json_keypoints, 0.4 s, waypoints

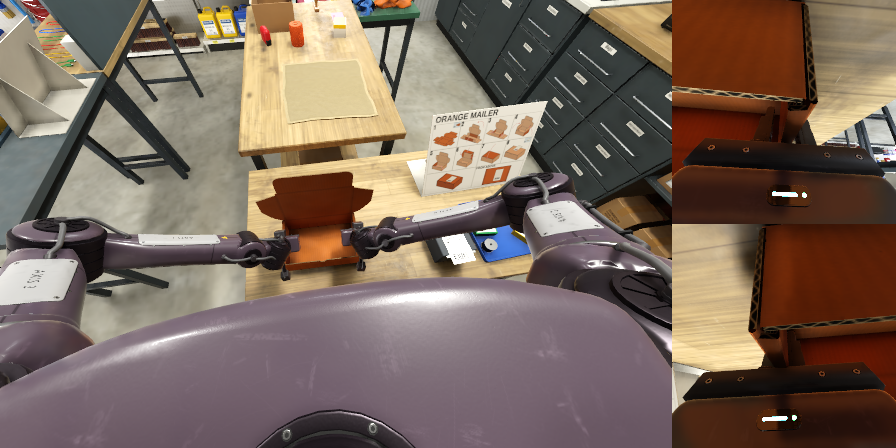R 447 -127 28, 57 -2 -82, 3 100 0, 9. L 453 118 30, 57 -2 -82, 2 100 -1, 26. Base. Head -9 63. Camera 115 -10 765, 45 -7 -89, -15 -99 0
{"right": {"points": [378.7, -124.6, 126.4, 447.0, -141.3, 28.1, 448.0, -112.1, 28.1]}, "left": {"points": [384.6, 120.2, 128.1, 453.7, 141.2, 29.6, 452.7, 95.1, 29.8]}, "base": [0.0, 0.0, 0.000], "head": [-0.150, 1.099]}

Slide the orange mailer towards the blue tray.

{"right": {"points": [379.9, -124.3, 120.6, 449.7, -136.2, 23.1, 450.2, -116.3, 23.2]}, "left": {"points": [383.3, 122.6, 135.2, 454.0, 144.1, 37.9, 453.2, 98.1, 38.0]}, "base": [0.1, -0.1, -0.001]}
